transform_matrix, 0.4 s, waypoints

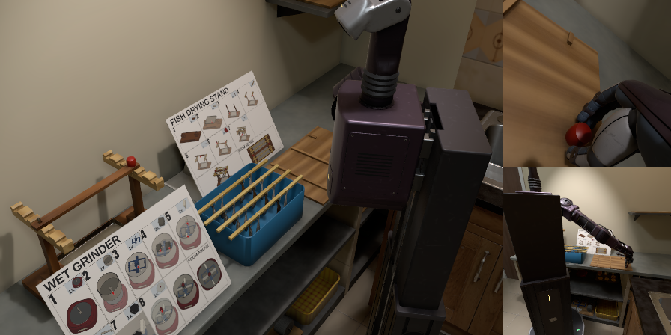R -16 -664 31, 0 0 -100, 62 -79 0, 29, tips 13 18 104, 20 60 106, 6 60 105, -8 34 55, -18 33 50. Base. Camera 167 907 1079, 11 -79 -60, -99 -14 1
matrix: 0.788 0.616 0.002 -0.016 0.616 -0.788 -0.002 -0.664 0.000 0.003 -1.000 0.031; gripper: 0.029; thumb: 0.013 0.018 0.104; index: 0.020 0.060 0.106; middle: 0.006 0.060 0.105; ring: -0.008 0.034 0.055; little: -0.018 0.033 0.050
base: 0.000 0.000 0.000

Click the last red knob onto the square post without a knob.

gripper: 0.018; thumb: 0.013 0.022 0.104; index: 0.020 0.053 0.105; middle: 0.006 0.054 0.105
